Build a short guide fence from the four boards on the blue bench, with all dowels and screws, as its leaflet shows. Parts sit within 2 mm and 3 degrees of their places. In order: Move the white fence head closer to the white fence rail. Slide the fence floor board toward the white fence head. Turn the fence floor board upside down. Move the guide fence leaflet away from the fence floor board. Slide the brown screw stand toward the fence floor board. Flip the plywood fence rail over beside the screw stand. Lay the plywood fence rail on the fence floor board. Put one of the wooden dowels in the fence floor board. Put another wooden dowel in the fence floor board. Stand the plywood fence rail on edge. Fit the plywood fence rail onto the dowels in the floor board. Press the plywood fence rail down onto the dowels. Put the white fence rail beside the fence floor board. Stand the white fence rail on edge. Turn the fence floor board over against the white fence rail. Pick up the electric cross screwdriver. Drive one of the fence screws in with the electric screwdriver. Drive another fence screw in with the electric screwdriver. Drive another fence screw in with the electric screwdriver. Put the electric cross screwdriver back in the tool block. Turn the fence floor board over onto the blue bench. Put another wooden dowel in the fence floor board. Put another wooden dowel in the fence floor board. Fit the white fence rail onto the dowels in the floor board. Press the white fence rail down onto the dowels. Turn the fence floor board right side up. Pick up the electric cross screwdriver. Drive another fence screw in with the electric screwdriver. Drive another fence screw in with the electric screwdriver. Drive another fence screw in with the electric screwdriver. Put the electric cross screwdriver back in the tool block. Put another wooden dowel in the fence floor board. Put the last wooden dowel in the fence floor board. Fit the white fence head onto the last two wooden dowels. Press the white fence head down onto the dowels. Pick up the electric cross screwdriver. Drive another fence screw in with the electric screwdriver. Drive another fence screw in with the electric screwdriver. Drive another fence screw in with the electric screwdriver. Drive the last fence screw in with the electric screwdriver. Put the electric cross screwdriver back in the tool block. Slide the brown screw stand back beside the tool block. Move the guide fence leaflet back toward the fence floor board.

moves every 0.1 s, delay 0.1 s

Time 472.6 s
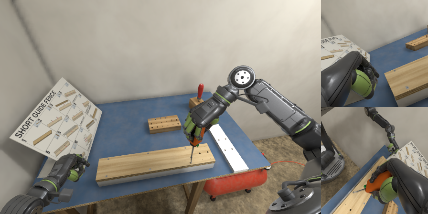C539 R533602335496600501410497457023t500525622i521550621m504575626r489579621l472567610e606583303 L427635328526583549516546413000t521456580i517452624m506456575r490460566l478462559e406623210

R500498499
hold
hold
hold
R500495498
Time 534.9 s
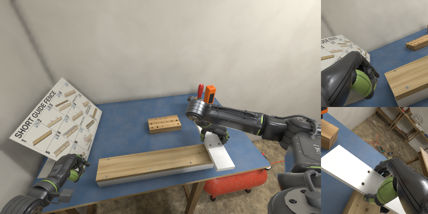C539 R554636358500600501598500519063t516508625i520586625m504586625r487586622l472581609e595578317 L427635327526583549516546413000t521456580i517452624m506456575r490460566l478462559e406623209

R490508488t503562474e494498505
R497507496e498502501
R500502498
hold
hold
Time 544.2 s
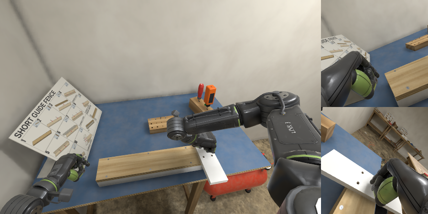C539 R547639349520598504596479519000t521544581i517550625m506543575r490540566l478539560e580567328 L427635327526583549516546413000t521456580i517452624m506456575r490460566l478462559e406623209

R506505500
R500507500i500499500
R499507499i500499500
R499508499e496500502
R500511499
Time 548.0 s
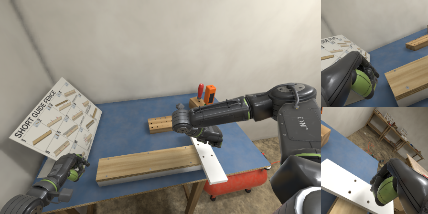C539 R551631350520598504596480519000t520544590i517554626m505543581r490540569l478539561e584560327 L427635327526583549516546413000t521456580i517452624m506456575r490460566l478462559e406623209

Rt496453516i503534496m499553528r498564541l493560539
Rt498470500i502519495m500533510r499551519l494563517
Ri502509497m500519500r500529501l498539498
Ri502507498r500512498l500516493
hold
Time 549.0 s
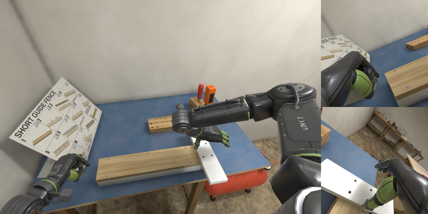C539 R551631350520598504596480520096t515488623i521606624m504606625r488607622l472604602e584560327 L427635327526583549516546413000t521456580i517452624m506456575r490460566l478462559e406623209

R506476533499486501500i500486501m500488500r500488500
R507472539498483501500t500513500i500488500m500488500r500488500l500493503
R507470542498481501500i500490500m500488500r500489500l501494503
R508470542499481501500t501518499m500495500r500493500l501493503
R508470542499481501500t500501500m500496500l500493502
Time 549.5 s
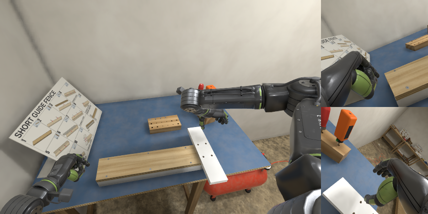C539 R554618371517598505586483548063t515509624i521587625m504587625r488588622l472593608e590554324 L427635327526583549516546413000t521456580i517452624m506456575r490460566l478462559e406623209

R508470543498481501500m500498500r500498500l500497501e507488494
R508469543498481501500
R507469543499481501500l500499500
R507470542499481501500t500499500
R507470542499481501500
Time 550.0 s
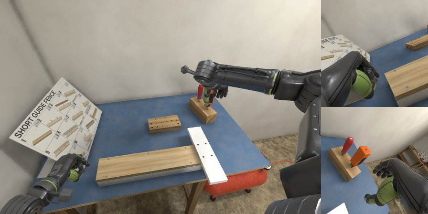C539 R558602395513599506565487575061t515509624i521585626m504585625r488585622l472588609e593549321 L427635327526583549516546413000t521456580i517452624m506456575r490460566l478462559e406623209

R507474540499481501500
R507480535499481502500
R505488523499481502500
R503495511499481501500
R502500506499482501500e506499495
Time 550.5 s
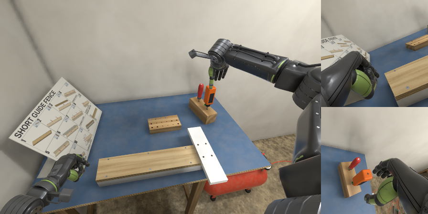C539 R561592412508600506535492593061t515509624i521585626m504585625r488585622l472586609e592547321 L427635327526583549516546413000t521456580i517452624m506456575r490460566l478462559e406623209

R502501505499482502500
R503500506498481502500
R503502506498481501500
R503502506498481501500
R503502506498481501500
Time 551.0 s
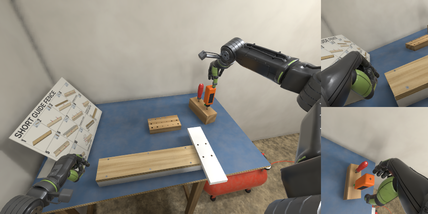C539 R563594416504600504501496600061t515509624i521585626m504585625r488585622l472586609e594548320 L427635327526583549516546413000t521456580i517452624m506456575r490460566l478462559e406623209

R503502506499482501500
R503502506499482501500
R503502506498481501500
R502503505498482501500
R502508505499488501500
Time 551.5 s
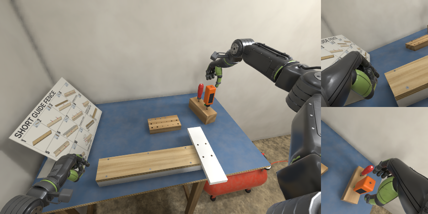C539 R565596420501600500467500594061t515509624i521585626m504585625r488585622l472586609e590550323 L427635327526583549516546413000t521456580i517452624m506456575r490460566l478462559e406623209

R503511506500494500500
R502508503
hold
hold
hold
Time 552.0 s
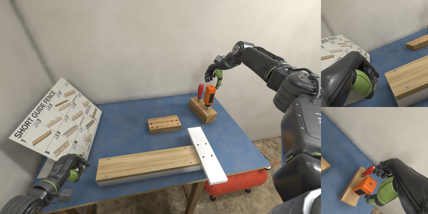C539 R565600422500600500459500591061t515509624i521585626m504585625r488585622l472586609e585552326 L427635327526583549516546413000t521456580i517452624m506456575r490460566l478462559e406623209

hold
hold
R499498499500499500500
Re497508502
hold
Re498511501 Le500500501
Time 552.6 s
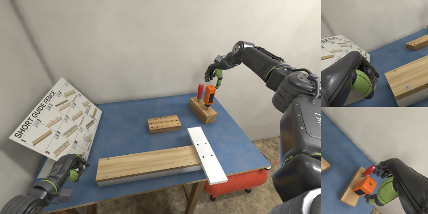C539 R565600423500600500458500591061t515509624i521585626m504585625r488585622l472586609e585554327 L427635327526583549516546413000t521456580i517452624m506456575r490460566l478462559e406623209

Re497513502 Le499501501
R500498498e496512502 Le498500501
Re495509502
Re494511502
hold
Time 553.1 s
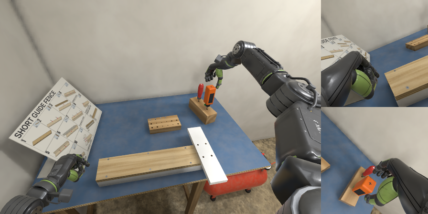C539 R566600423500600500458500591061t515509624i521585626m504585625r488585622l472586609e584559327 L427635327526583549516546413000t521456580i517452624m506456575r490460566l478462559e406623209

R499498498e494509502
Re492512503
Re491512503
Re491510503
Re490509504
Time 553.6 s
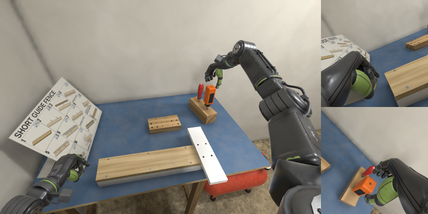C539 R566600423500600499458500591061t515509624i521585626m504585625r488585622l472586609e582565328 L427635327526583549516546413000t521456580i517452624m506456575r490460566l478462559e406623209

Re490509503
Re490508503
R499497499e489506503
Re487506504
R500498498
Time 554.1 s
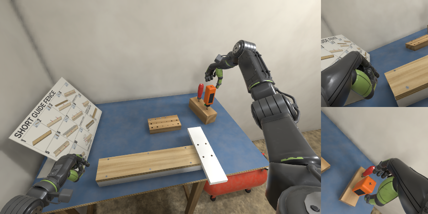C539 R566600423500600499458500591061t515509624i521585626m504585625r488585622l472586609e577570329 L427635327526583549516546413000t521456580i517452624m506456575r490460566l478462559e406623209

hold
R500498498
hold
hold
R496503499501507500500
R494510500502513500500
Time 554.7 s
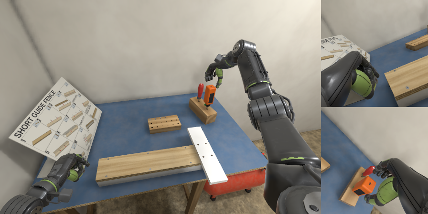C539 R566600423500600499458501591061t515509624i521585626m504585625r488585622l472586609e575571330 L427635327526583549516546413000t521456580i517452624m506456575r490460566l478462559e406623209

R495518500501512499500
R497523499500506500500
R498527499500502500500
R499528499
R499527499
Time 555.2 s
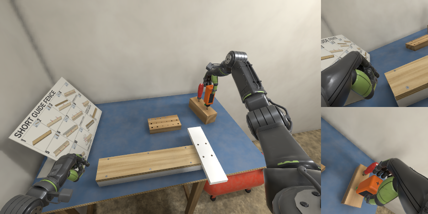C539 R564611423500600500473500596061t515509624i521585626m504585625r488585622l472586609e577579327 L427635327526583549516546413000t521456580i517452624m506456575r490460566l478462559e406623209

R499525498
R500518498
R500511498
hold
R499500499
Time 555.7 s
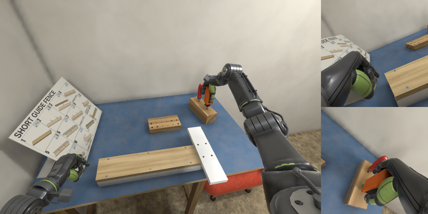C539 R564623423500600500473500596061t515509624i521585626m504585625r488585622l472586609e576584326 L427635327526583549516546413000t521456580i517452624m506456575r490460566l478462559e406623209

hold
Rt500505500i500495500m500495500r500495500l500496500
R500498498
Rt500505500m500495500r500495500l500496500
Rt500504500i500495500m500495500r500495500l500496500
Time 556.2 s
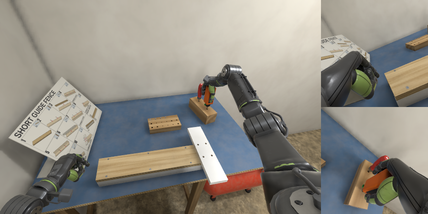C539 R564623423500600500473500596054t515512624i521581626m504581625r488582622l472583610e576584326 L427635327526583549516546413000t521456580i517452624m506456575r490460566l478462559e406623209

Rt500504500i500495500m500495500r500495500l500496500
Rt500504500i500495500m500495500r500495500l500496500
Rt500504500i500495500m500495500r500495500l500496500
Rt500504500i500494500m500495500r500495500l500496500
Rt500504500i500494500m500495500r500495500l500496500
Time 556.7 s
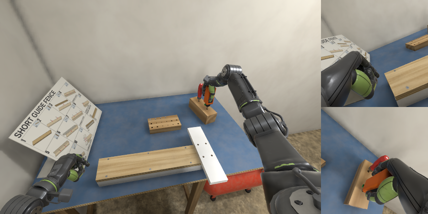C539 R564623423500600500473500596042t515518624i521574626m504574625r488574622l472577609e576584326 L427635327526583549516546413000t521456580i517452624m506456575r490460566l478462559e406623209

Rt500501500i500499500m500499500r500494500l500493500
Rt501517497i500493498m500497499r500498499
Rt503533490i500485495m500493497r500496499
Rt504543483i500479493m500490496r500495499
Rt503541484
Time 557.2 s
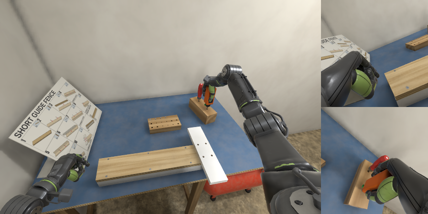C539 R564623423500600500473500596037t516520624i521571625m504572625r487571622l472569609e576584326 L427635327526583549516546413000t521456580i517452624m506456575r490460566l478462559e406623209

Ri499476493m501487496r501494499l500498500
Rt501536487i499477493m501487496
Rt500528491i499482495m501489497
Rm501490497r501495499
hold
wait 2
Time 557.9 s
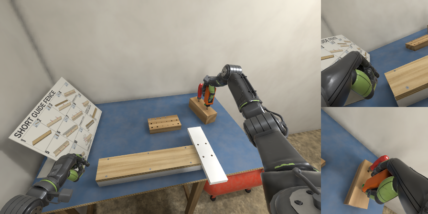C539 R564623423500600500473500596036t517521624i522572625m504572625r488571622l472567610e576584326 L427635327526583549516546413000t521456580i517452624m506456575r490460566l478462559e406623209

R499497498
Rt499528491
hold
hold
R499492498t500533489i498480495m501489497r501494498
R499486498t500534488i498479494
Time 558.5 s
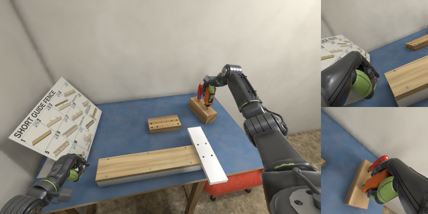C539 R564623423501600500473500596036t517521624i522572625m504572625r488571622l472567610e576584325 L427635327526583549516546413000t521456580i517452624m506456575r490460566l478462559e406623209

R499479498t500537486i498478493m501488496
R499476497t501541483i499475492m501486495
R500473498t502546480i499472491m501485495r501493498
R500473498t502547478i499471490
R499471498i498472490
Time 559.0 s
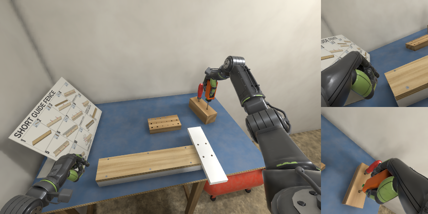C539 R564612423500600501473500596035t516521624i522571625m504571625r488570621l472567610e577581326 L427635327526583549516546413000t521456580i517452624m506456575r490460566l478462559e406623209

R499469498
R500470498
R500476497
R500486497
R500493498
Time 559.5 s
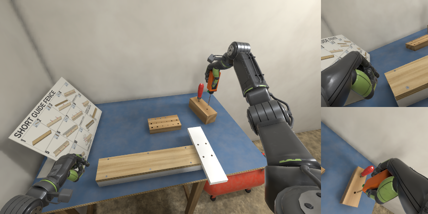C539 R564600423500600500472500596035t516522624i521571625m504571625r488570621l472567610e576574329 L427635327526583549516546413000t521456580i517452624m506456575r490460566l478462559e406623209

hold
hold
R486497495500495500500
R472497492500490500500
R459497490500486500500
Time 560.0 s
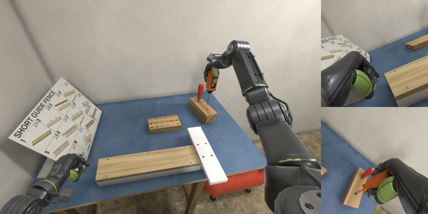C539 R560599422500600500468500595035t516522624i521571625m504571625r488570621l472567610e575574329 L427635327526583549516546413000t521456580i517452624m506456575r490460566l478462559e405623209

R451497489500483500500
R448497487500481500500
R449497487500481501500
R450497487500481501500
R449496488501481501500
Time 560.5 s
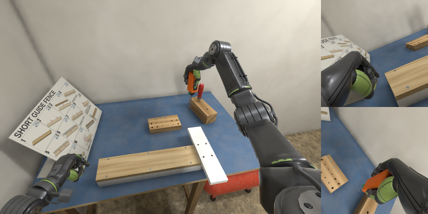C539 R537599417500600500442500581035t516522624i521571625m504571625r488570621l472567610e568578330 L427635327526583549516546413000t521456580i517452624m506456575r490460566l478462559e406623209

R449496487500482500500
R449497487500482500500
R449496488500481501500
R450497488500481501500
R449496487500481500500t501547478m501484494
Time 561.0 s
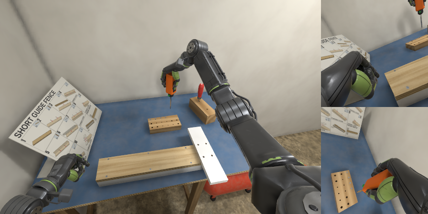C539 R510599411498600500417499556035t516522624i521571625m504571625r488570621l472567610e554576334 L427635327526583549516546413000t521456580i517452624m506456575r490460566l478462559e406623209

R450499487500482500500
R457510489501486501500
R466522491501491501500
R479527494500495500500
R489523496
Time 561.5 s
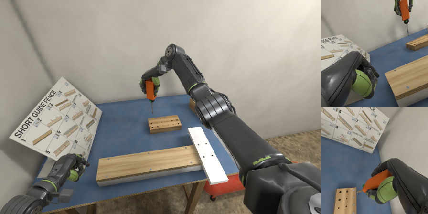C539 R484606405498600499404498529035t515522624i521571625m504571625r488570621l472567610e539573334 L427635327526583549516546413000t521456580i517452624m506456575r490460566l478462559e407623209

R497512497
R500502498
hold
hold
R500502498
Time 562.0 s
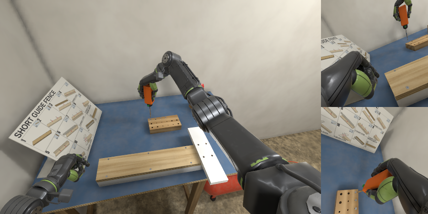C539 R483611405498600499404498529035t515522624i521571625m504571625r488570621l472567610e537575334 L427635327526583549516546413000t521456580i517452624m506456575r490460566l478462559e406623208

R500506497
R500507497
R500504498
R501505498
R501507498
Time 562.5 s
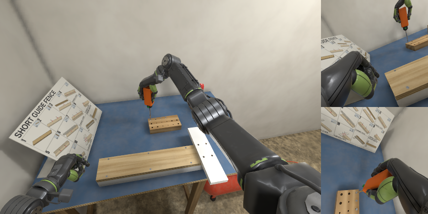C539 R482614405497600499404498529035t515522624i521571625m504571625r488570621l472567610e537577333 L427635327526583549516546413000t521456580i517452624m506456575r490460566l478462559e406623209

hold
hold
hold
hold
hold
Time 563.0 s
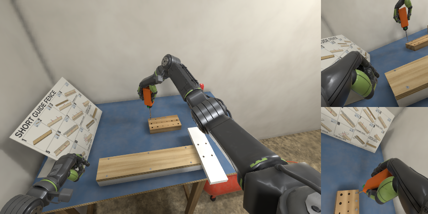C539 R482614405497600500404498529035t515522624i521571625m504571625r488570621l472567610e536577334 L427635328526583549516546413000t521456580i517452624m506456575r490460566l478462559e406623209

hold
R501497498
R501492497
R501488498
R501486498
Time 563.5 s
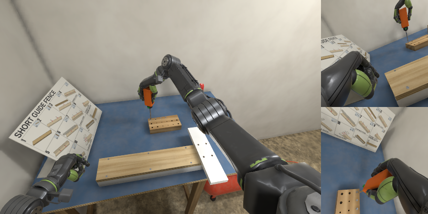C539 R482614405498600499404498529035t515522624i521571625m504571625r488570621l472567610e537577333 L427635327526583549516546413000t521456580i517452624m506456575r490460566l478462559e406623209

R500490498
R500494498
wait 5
R501498498
hold
hold
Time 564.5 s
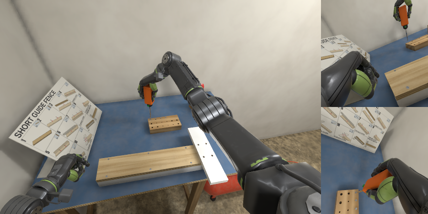C539 R483611405498600499404498529035t515522624i521571625m504571625r488570621l472567610e537576333 L427635327526583549516546413000t521456580i517452624m506456575r490460566l478462559e406623209

hold
R500501496
R500504495
R500505496
R500504497
R500504498
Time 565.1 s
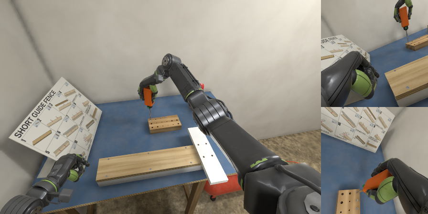C539 R483613404498600499404498529035t515522624i521571625m504571625r488570621l472567610e538578333 L427635327526583549516546413000t521456580i517452624m506456575r490460566l478462559e406623209

R501506498
hold
R501505499
hold
hold
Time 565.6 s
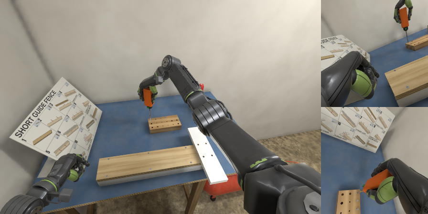C539 R482614404497600500404498529035t515522624i521571625m504571625r488570621l472567610e537578333 L427635327526583549516546413000t521456580i517452624m506456575r490460566l478462559e406623209

hold
hold
hold
hold
hold
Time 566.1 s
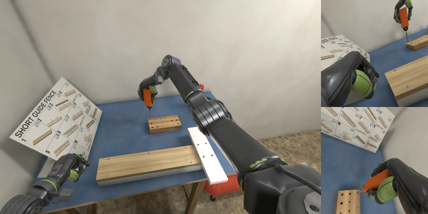C539 R482614404497600500404498529035t515522624i521571625m504571625r488570621l472567610e537578333 L427635327526583549516546413000t521456580i517452624m506456575r490460566l478462559e406623209

R502501498
R502497498
R501493498
R500489498
R500484498
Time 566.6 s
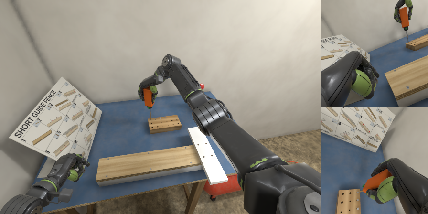C539 R483614404498600499404498529035t515522624i521571625m504571625r488570621l472567610e537578333 L427635327526583549516546413000t521456580i517452624m506456575r490460566l478462559e406623209

R501481498
R501480498
R500482498
R500488498
hold
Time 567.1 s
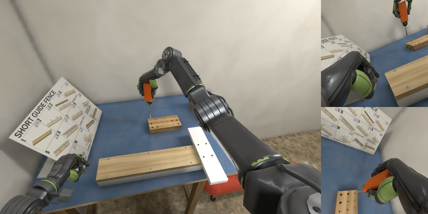C539 R483606404498600499404498529035t515522624i521571625m504571625r488570621l472567610e537574334 L427635327526583549516546413000t521456580i517452624m506456575r490460566l478462559e406623209

hold
R502485496
R505471492
R512461486
R519462478500498500500
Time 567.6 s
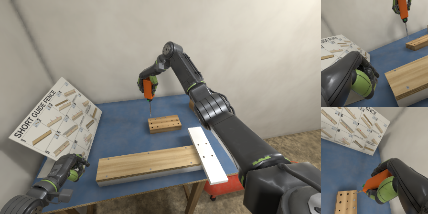C539 R484599403498600499404498529035t515522624i521571625m504571625r488570621l472567610e539573334 L427635327526583549516546413000t521456580i517452624m506456575r490460566l478462559e406623208

R527475470500496500500
R533490463500495500500
R536498460499494499500
R537499460499494499500e539519488
R537499461499494500500e546512486
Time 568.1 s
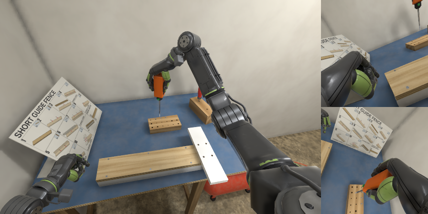C539 R498589387498600500403498522035t515522624i521571625m504571625r488570621l472567610e554582332 L427635327526583549516546413000t521456580i517452624m506456575r490460566l478462559e406623209

R536499460498494500500e551505484
R536500460498494499500e551501482
R536499460499494499500e553495478
R536499460499494500500e550494475
R536498460498494500500
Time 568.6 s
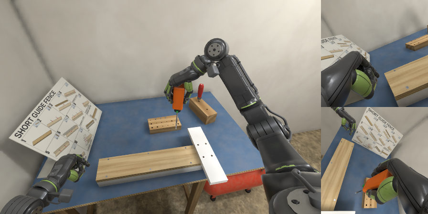C539 R516589369499600499401499513035t515522624i521571625m504571625r488571621l472567610e581585322 L427635327526583549516546413000t521456580i517452624m506456575r490460566l478462559e406623209

R535499460498494500500
R535499460499494500500
R535502460499494499500e534499465
R533505463499495499500
R523512474499496500500e515513472
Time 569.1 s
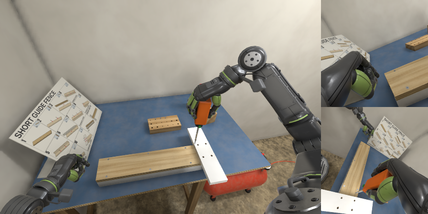C539 R537590346499600498400499501035t515522624i521571625m504571625r488570621l472567610e603583306 L427635327526583549516546413000t521456580i517452624m506456575r490460566l478462559e406623209

R513517484e510510479
R506511493e506504488
hold
R500498499
hold
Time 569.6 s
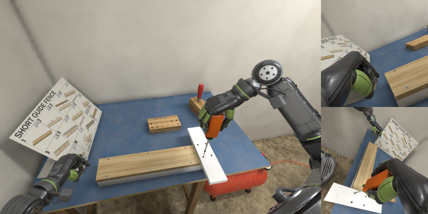C539 R545596339499600497400499498035t515522624i521571625m504571625r488570621l472567610e608588296 L427635328526583549516546413000t521456580i517452624m506456575r490460566l478462559e405623209

hold
hold
R500501498
R500503497
R499502497
hold
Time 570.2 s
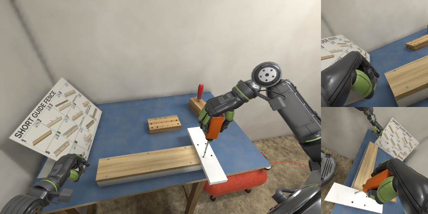C539 R545597339499600496400499498035t515522624i521571625m504571625r488570621l472567610e608589296 L427635327526583549516546413000t521456580i517452624m506456575r490460566l478462559e406623209

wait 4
R499498499
hold
hold
hold
R500499499
R500501499
R499502498
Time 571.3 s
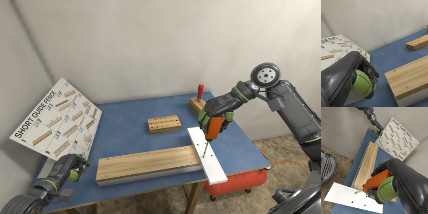C539 R545598339499600497400499498035t515522624i521571625m504571625r488570621l472567610e608589296 L427635328526583549516546413000t521456580i517452624m506456575r490460566l478462559e406623209

R499503498
R499503498
R500503499
R500502499
R500502499
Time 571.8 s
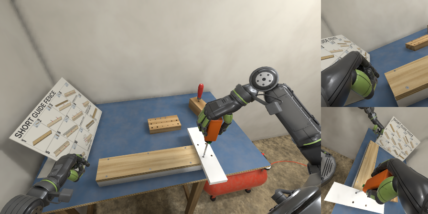C539 R545601339499600496400499498035t515522624i521571625m504571625r488570621l472567610e607591295 L427635328526583549516546413000t521456580i517452624m506456575r490460566l478462559e406623209

R499503498
R499503498
R499503498
R500503499
R500503499
